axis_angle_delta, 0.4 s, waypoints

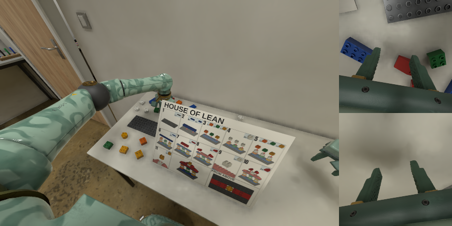R 521 -491 850, 18 -16 -97, 66 75 0, 52. L 618 205 815, 1 0 -100, 47 88 1, 52. Base. Camera 174 25 1301, 66 23 -71, 32 -95 0

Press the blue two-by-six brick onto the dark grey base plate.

right position: 0.0 0.0 0.0; rotation: -0.11 0.04 0.99 0.9
left position: 0.0 0.1 0.0; rotation: -0.08 -1.00 -0.01 0.3
base: 3.0 1.2 0.9
